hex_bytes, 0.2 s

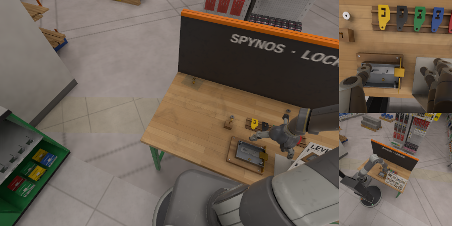R 507 777 309, 2 100 9, 92 2 -39, 133, tips 0 -78 179, 30 104 171, 0 79 181, -30 104 171. Base. Head 17 58. Camera 1735, 0 84 54, 100 0 0

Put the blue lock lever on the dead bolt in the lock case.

8008008008008008000008007DA7F68008287E18008267F880082A7DD800800800800800
